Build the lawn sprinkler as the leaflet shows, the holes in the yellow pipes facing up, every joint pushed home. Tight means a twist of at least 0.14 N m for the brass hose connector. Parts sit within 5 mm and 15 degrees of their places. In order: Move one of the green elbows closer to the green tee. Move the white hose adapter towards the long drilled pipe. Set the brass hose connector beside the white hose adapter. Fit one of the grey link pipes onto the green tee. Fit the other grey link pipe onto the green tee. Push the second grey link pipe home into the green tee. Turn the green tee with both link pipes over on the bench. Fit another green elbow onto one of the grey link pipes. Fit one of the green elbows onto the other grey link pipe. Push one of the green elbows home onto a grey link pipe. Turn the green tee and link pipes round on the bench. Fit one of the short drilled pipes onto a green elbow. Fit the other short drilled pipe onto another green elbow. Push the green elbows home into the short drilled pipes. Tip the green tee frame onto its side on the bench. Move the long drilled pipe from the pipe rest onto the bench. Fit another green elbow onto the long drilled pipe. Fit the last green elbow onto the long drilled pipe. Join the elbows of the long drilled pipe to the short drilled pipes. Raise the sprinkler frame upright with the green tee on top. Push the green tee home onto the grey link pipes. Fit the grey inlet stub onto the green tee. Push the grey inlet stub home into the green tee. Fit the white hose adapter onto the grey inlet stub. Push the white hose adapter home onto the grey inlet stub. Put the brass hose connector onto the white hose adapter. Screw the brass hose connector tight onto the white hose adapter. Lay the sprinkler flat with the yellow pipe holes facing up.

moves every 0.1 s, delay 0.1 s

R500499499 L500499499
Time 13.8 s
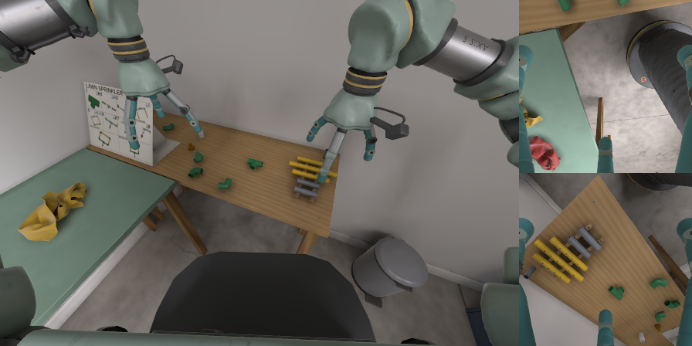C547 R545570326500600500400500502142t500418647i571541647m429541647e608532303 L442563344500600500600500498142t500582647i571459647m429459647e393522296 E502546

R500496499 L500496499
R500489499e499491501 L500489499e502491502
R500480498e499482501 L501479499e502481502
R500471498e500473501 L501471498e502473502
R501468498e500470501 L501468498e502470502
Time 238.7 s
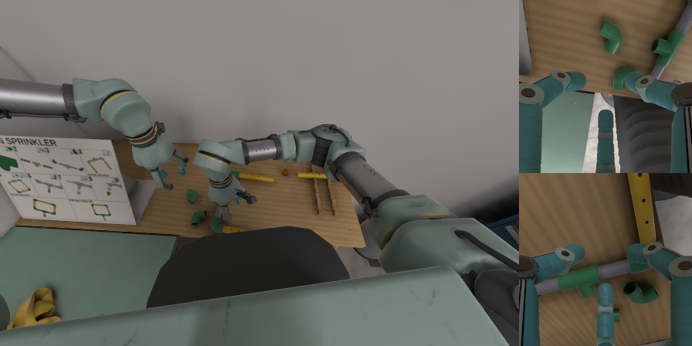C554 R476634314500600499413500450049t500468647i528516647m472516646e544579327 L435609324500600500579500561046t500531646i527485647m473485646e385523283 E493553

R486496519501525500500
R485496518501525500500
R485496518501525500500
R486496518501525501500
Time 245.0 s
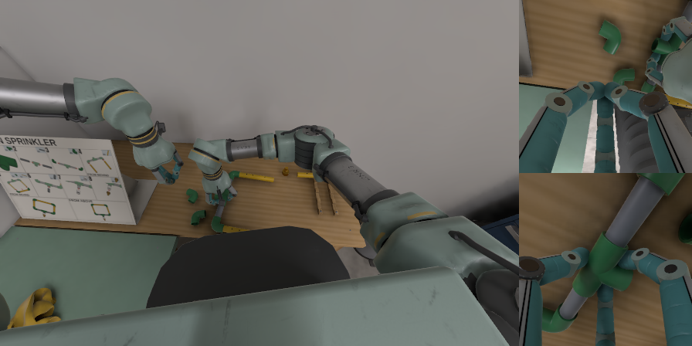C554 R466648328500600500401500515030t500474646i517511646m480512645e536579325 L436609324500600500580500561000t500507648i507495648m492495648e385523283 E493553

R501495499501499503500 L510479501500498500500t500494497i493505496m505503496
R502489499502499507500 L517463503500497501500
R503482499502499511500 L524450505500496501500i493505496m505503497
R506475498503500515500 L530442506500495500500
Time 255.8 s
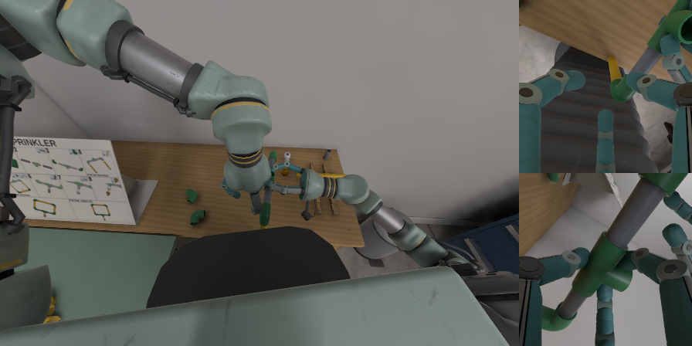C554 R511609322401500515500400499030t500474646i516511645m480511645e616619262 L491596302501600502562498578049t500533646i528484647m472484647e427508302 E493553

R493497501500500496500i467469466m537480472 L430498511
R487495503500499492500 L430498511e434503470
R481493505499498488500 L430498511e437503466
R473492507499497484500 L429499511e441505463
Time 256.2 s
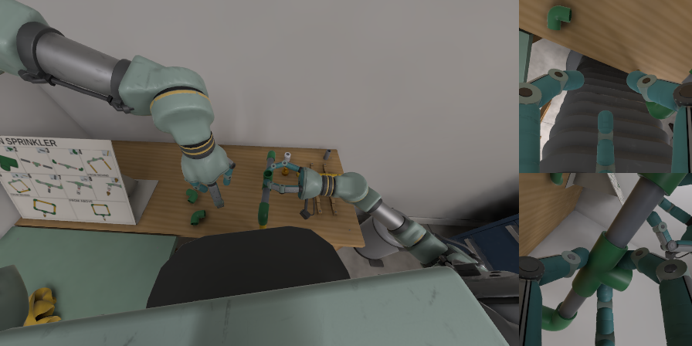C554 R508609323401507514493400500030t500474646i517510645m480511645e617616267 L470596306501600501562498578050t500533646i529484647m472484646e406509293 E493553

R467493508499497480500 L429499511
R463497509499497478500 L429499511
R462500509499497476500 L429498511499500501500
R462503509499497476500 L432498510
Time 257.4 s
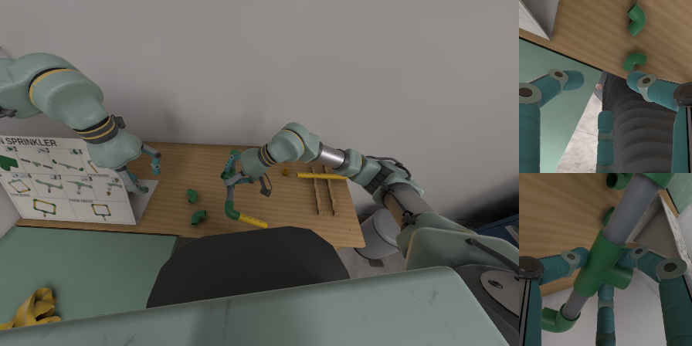C554 R476618329431573502427431498030t500474646i518509646m481511645e583596317 L426596313500600500562500578050t500533646i529484647m472484646e375519267 E493553

R473523502501496476500
R475525501502496475500i464472466m533478473
R477526501502496475500
R479527500502496475500
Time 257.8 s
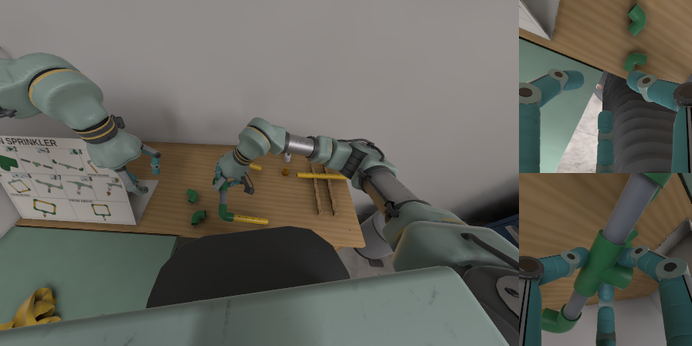C554 R468627330453588500412453494030t500474646i518508646m482511645e565587324 L426596312500600500562500578050t500533646i529484647m472484646e375519267 E493553

R481528500502497476500
R484530500502497476500
R486532500502497476500
R489532500502496478500i464473467m532477474
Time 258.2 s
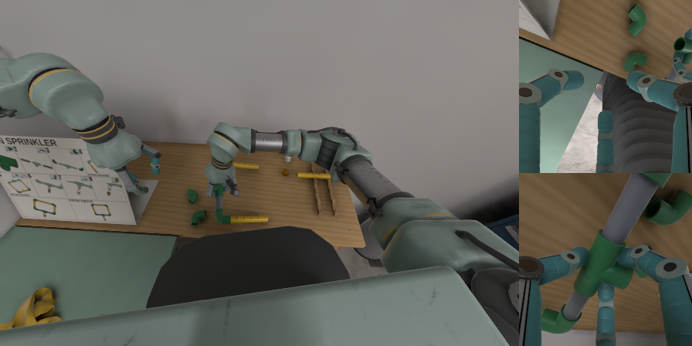C554 R464636330474597500404474490030t500474646i518508646m482511645e551583326 L426596312500600500562500578050t500533646i529484647m472484646e375519267 E493553

R492530500502497480500
R495525499502497484500
R497519499502498488500
R499512499502499491500
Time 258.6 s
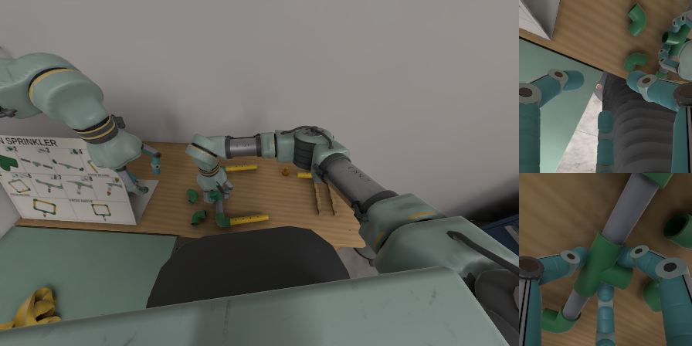C554 R461646330495600502401495486030t500474646i518508646m481511645e536580325 L426596312500600500562500578050t500533646i529484647m472484646e376519267 E493553

R500508499502499494500
hold
hold
Ri464474467m531476474 L501499499
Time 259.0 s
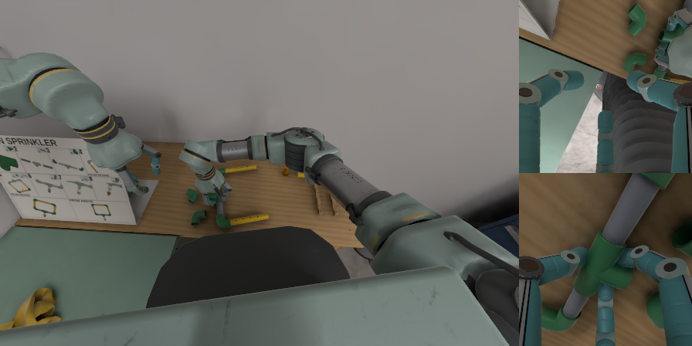C554 R461649330502600503401502485030t500474646i518508646m481511645e530579323 L426596313500600500562500578050t500533646i529484647m472484646e376519267 E493553

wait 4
R502499500 L502499499
L503499499
hold
hold
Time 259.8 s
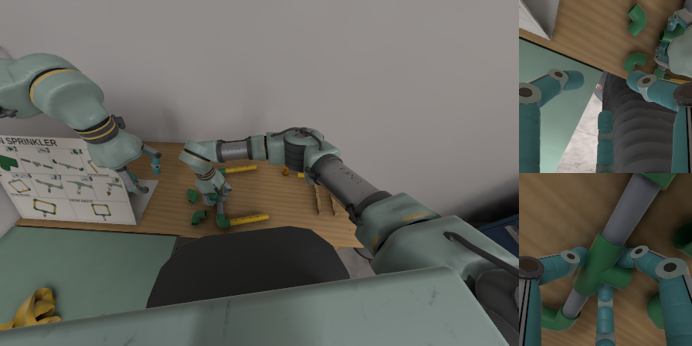C554 R461649330502600503401502485030t500474646i518509646m481511645e530579323 L426596313500600500562500578050t500533646i529484647m472484646e376519267 E493553

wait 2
R501499499500500500500t501527487i472481480m524483484
Rt500508497i491493496m507494497
Rt500499500i501500500m499500500
Rt500498500i502501500m499501500
Rt500498500i502501500m498501500
Rt500497500i504502500m496502500
Rt500494500i509506500m493504500
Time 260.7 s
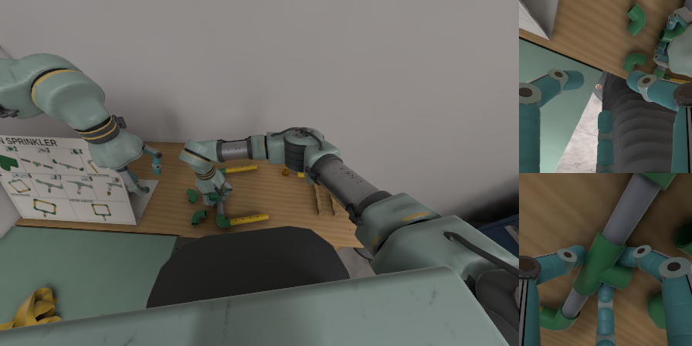C554 R461649330502600503401502485036t500470646i521511646m479512646e530579323 L427596313500600500562500578050t500533646i529484647m472484646e376519267 E493553

Rt500496500i510507500m493504500 L502498499
Rt500499500i505504500m496502501
Rt500502500m498501501
hold
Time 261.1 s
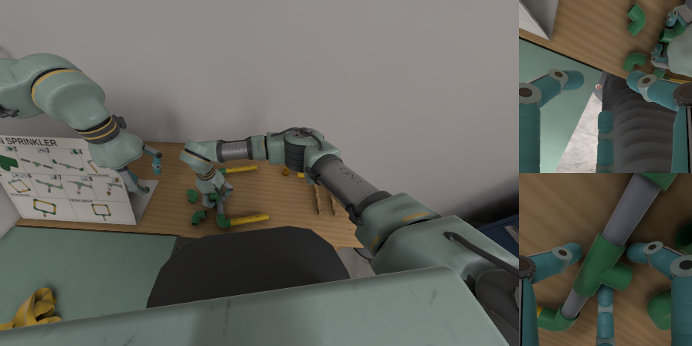C554 R461649330502600503401502485051t500465646i529516646m472516646e530579323 L427596313500600500562500578050t500533646i529484647m472484646e376519267 E493553

Rt500501500
R501495499
R502483499
R505470499500499500500
R517463502500494500500
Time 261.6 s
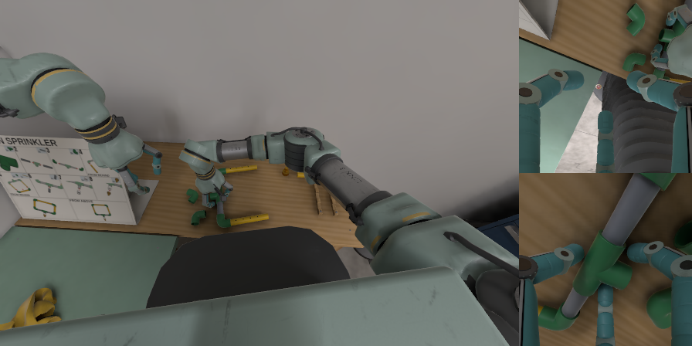C554 R461647330502600503401502485050t500467646i529516646m471517647e530577324 L427596313500600500562500578050t500533646i529484647m472484646e376519267 E493553

R531464505500489500500
R548474509499483500500
R559483512499478500500
R566490514499476500500
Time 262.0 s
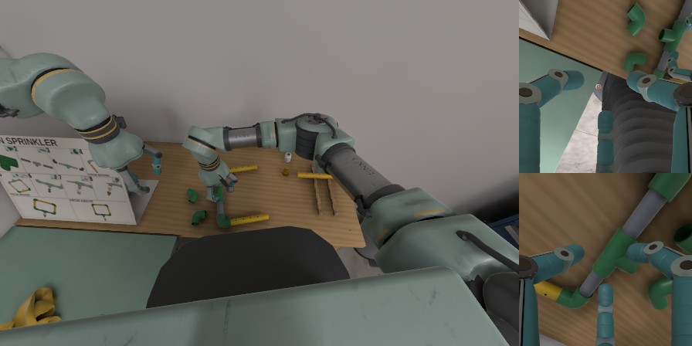C554 R469638332502600503403502476050t500467646i529516646m471517647e538571328 L427596313500600500562500578050t500533646i529484647m472484646e376519268 E493553

R569493514499475499500
R569493514499475499500
R569494514499474499500
R569494515499474499500
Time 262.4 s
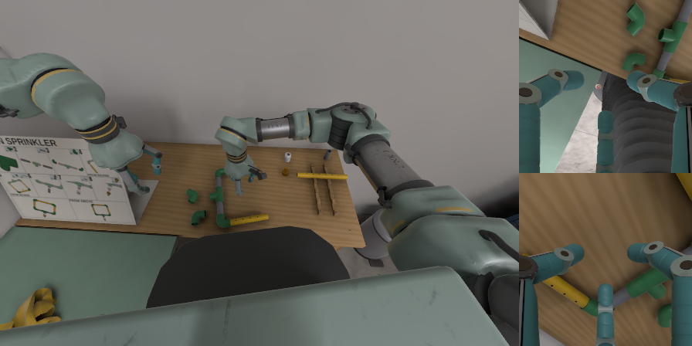C554 R491635337501600503414502448050t500467646i529516646m471517647e563565330 L427596313500600500562500578050t500533646i529484647m472484646e375519267 E493553

R569494514499474500500
R569494515499475500500
R570494514499475500500
R569494515499475500500
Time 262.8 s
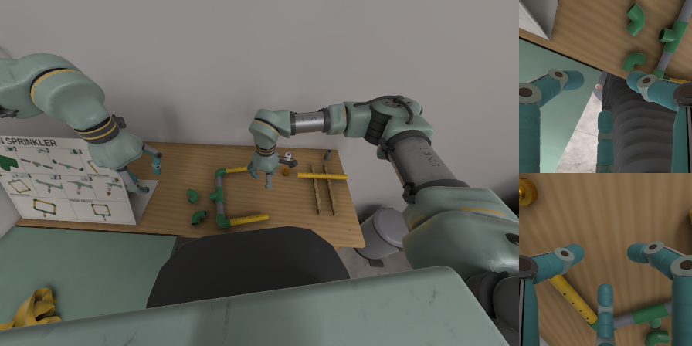C554 R512633343500600502432502427050t500467646i529516646m471517647e582561327 L426596313500600500562500578050t500533646i529484647m472484646e375519267 E493553

R569494514499474500500
R569494514499474500500
R569494514500474500500
R569494514500474500500
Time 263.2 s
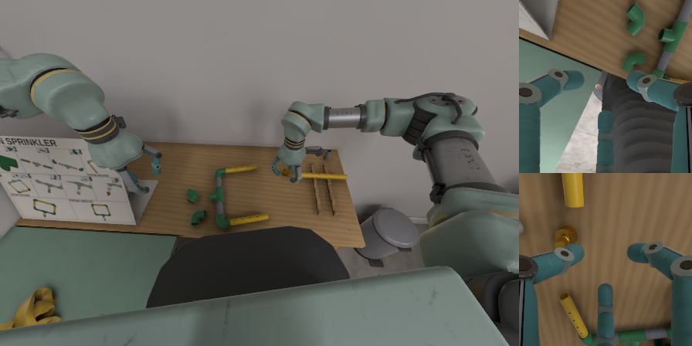C554 R531632347500600501451501413050t500467646i529516646m471517647e595557323 L426596313500600500562500578050t500533646i529484647m472484646e375519267 E493553

R568494515500474500500
R568494515500475500500e536486475 Le502500503
R564496514500476500500 L500499499
R552502511500481499500
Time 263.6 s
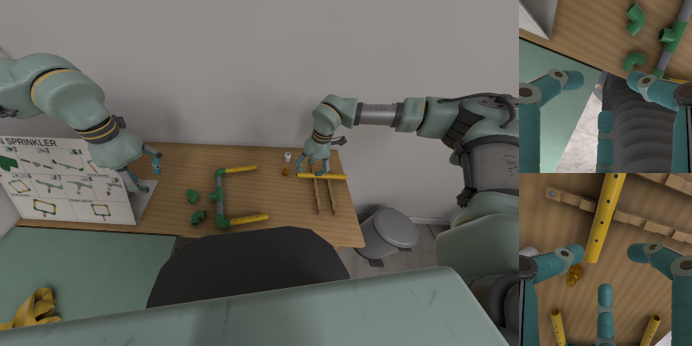C554 R554630353499600501480501402050t500467646i529516646m471517647e612552312 L426596313500600500562500578050t500533646i529484647m472484646e375519267 E493553

R537509507500486499500
R521509503500492499500
hold
R503501500500498500500
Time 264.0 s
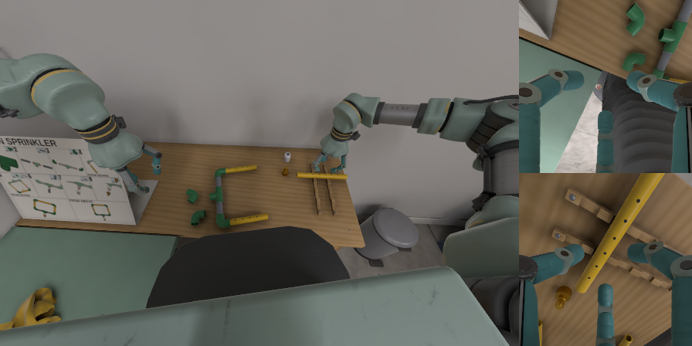C554 R566632355500600500495500400050t500467646i529516646m471517647e616552310 L426596313500600500562500578050t500533646i529484647m472484646e375519267 E493553

hold
hold
hold
Rt500511500i512507500m488507500
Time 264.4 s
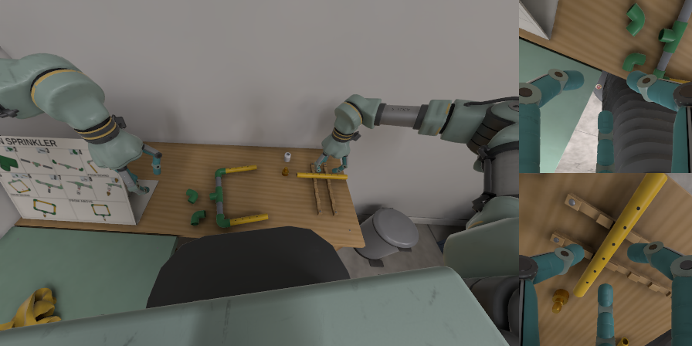C554 R567633356500600500497500400050t500467646i529516646m471517647e616553309 L426596313500600500562500578050t500533646i529484647m472484646e375519267 E493553

Rt500516500i513508500m487508500
Rt500513500
hold
hold
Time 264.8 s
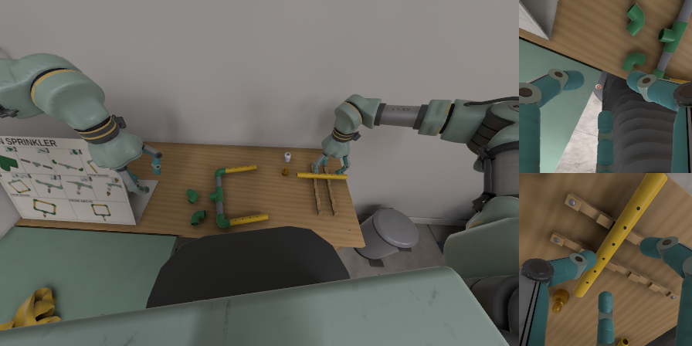C554 R567633356500600500496500400060t500483646i542524646m459524647e616553309 L426596313500600500562500578050t500533646i529484647m472484646e375519267 E493553

hold
Rm499500500
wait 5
R499498499
hold
hold
R499510498
R499521498500501500500
R499528498
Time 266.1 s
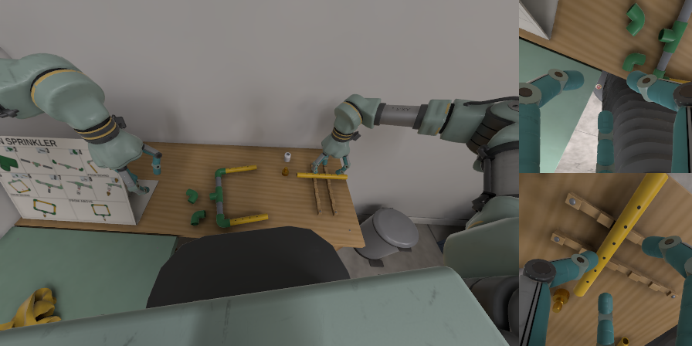C554 R566634356500600500496500400060t500483646i542524646m458524647e616554310 L426596313500600500562500578050t500533646i529484647m472484646e375519267 E493553

R499527499
R499524499
R499520499
R500514498
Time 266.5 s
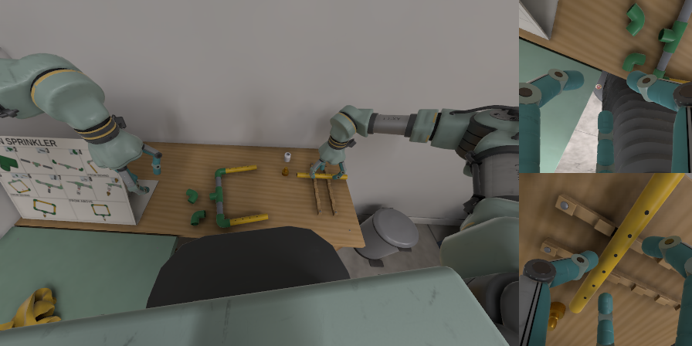C554 R566642356500600500496500400060t500483646i542524646m458524647e615558310 L426596313500600500562500578050t500533646i529484647m472484646e375519267 E493553

R500507499
hold
R500500499500500499500
hold
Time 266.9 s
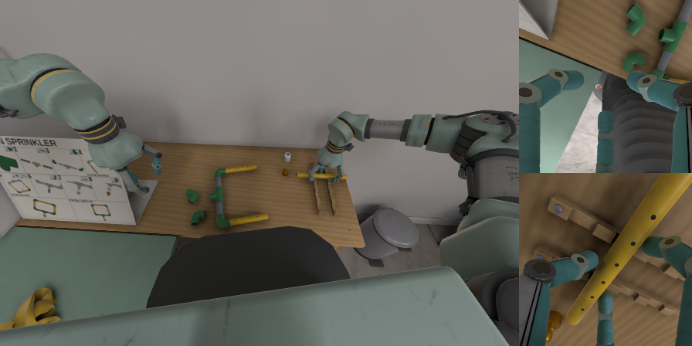C554 R566646355500600500496500400060t500483646i542524646m458524647e614560311 L426596313500600500562500578050t500533646i529484647m472484646e375519267 E493553

hold
Rt500510499
Rt500525490
Rt500522490
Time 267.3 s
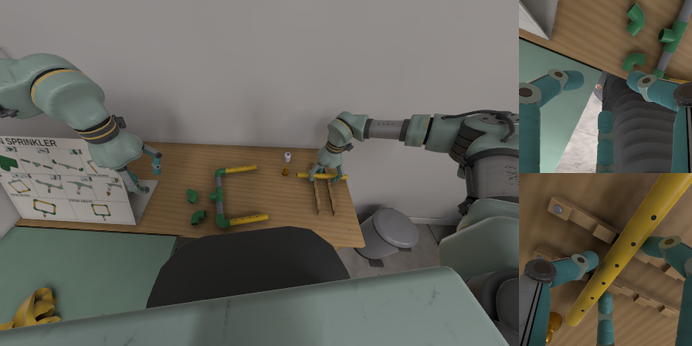C554 R566646355500600500496500400056t500488646i542524646m458524647e614560311 L426596313500600500562500578050t500533646i529484647m472484646e375519267 E493553

Rt500525484
Rt500527481i501495501m500495500
Rt500526480i500490501m500490499
Rt500525479i500482500m500482498
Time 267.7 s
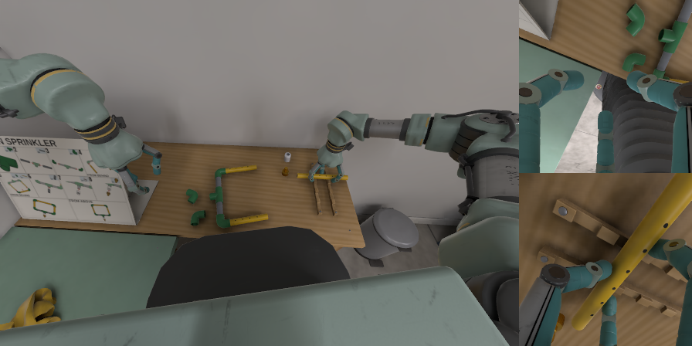C554 R566646356500600501496501400055t500500641i543531647m458531647e614559311 L426596313500600500562500578050t500533646i529484647m472484646e375519267 E493553

Rt500524480i497478499m503478498
Ri493475497m507476497
hold
hold
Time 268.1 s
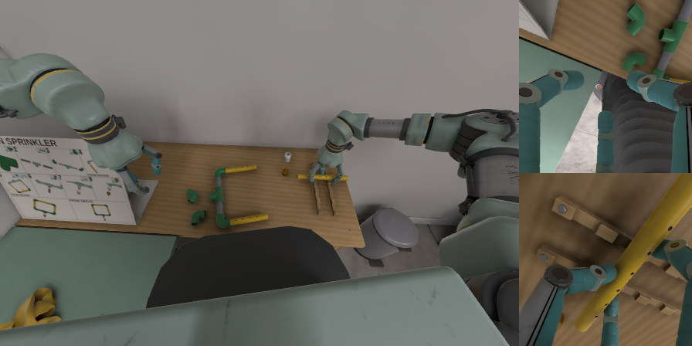C554 R566645356501600501496501400057t500503640i542532647m458533646e614559311 L426596313500600500562500578050t500533646i529484647m472484646e375519267 E493553

hold
hold
R500487496 L505508498500496500500t500498500i497502499m503501499
R499474496500498501500 L511518497500491500500t500494499i492505498m508504498
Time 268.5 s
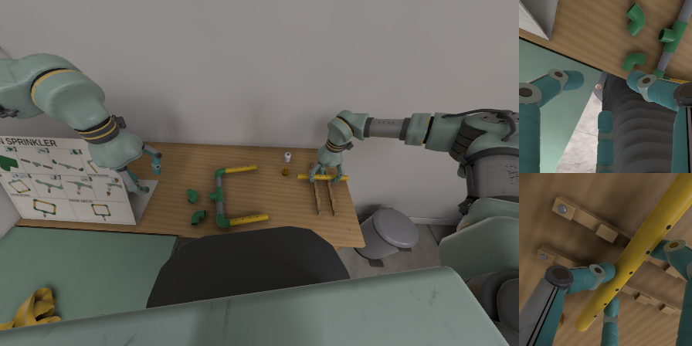C554 R566645356501600500496500400056t500503640i542531647m458533646e614559311 L426596313500600500562500578050t500533646i529484647m472484646e375519267 E493553

R496465496500492501500 L518530496500486500500t500498499i497502499m503502499
R491466497500485501500 L522538496500482500500t500502501i502499501m498499501
R487475495500479500500 L525544495500480500500t500503501
R484485494500476500500 L526547495500479499500
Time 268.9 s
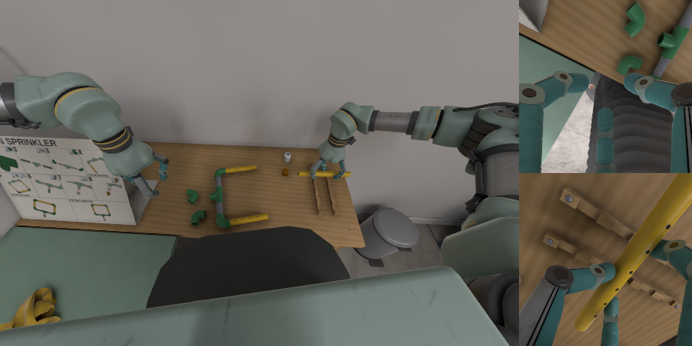C554 R564636355500600500505500400057t500503640i542531647m458533646e614554311 L431605312500600500550500587044t500531646i526485646m474485646e377525275 E493553

R483491494500475500500 L527548495500478499500
R484495494499474500500 L527548495501478499500
R484497494499474500500 L527547495501478500500
R484498494499474500500 L526545495501479500500e519533530
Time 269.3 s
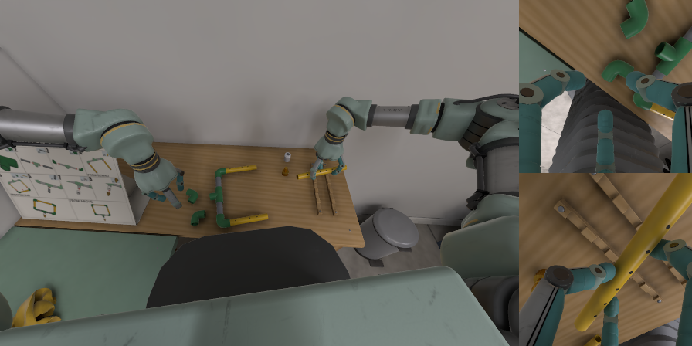C554 R560634353500600500528500404057t500503640i542531647m458533646e613552312 L439619311500600499531500595047t500532647i527484647m473484646e381532282 E493553

R484499495500474500500 L520541496500483500500e518530525
R483498495500474500500 L513535497500489500500
R483498494500474500500 L507523497
R483498494500474501500
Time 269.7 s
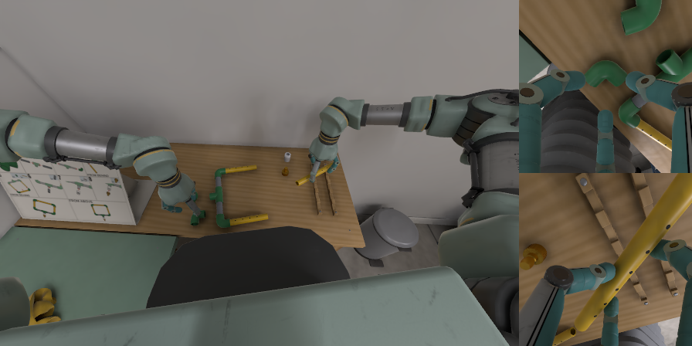C554 R555633352500600499554500416057t500503640i542531647m458533646e610551314 L445632310500600500513500599047t500532647i527484647m473484646e386541291 E493553

R483498494500474501500
R483498494500474501500
R484498494500474500500e486493509 L500500499
R484498494500474500500
